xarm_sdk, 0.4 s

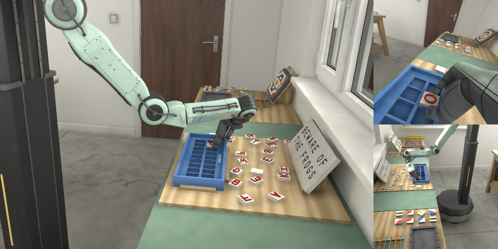R 483 400 50, -39 -4 -92, -13 99 1, 18, tips 19 31 149, 20 82 150, 8 54 76, -13 52 68. Base. Camera 721 -967 614, -24 91 -33, 96 27 3
arm.set_servo_cartesian([482.8, 399.9, 50.4, 179.3, -23.0, -172.4])
arm.set_gripper_position(131)
arm.move_thumb(19.3, 30.8, 148.8)
arm.move_index(20.2, 81.6, 150.1)
arm.move_middle(8.5, 53.8, 76.0)
arm.move_ring(-13.4, 52.1, 67.6)
base.move(0.0, 0.0, 0.0)

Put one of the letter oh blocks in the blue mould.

arm.set_servo_cartesian([482.8, 399.5, 58.1, 179.3, -23.0, -172.4])
arm.set_gripper_position(167)
arm.move_thumb(19.2, 26.2, 148.8)
arm.move_index(19.6, 85.5, 150.1)
arm.move_middle(8.5, 53.0, 76.5)
arm.move_ring(-13.4, 51.6, 68.6)
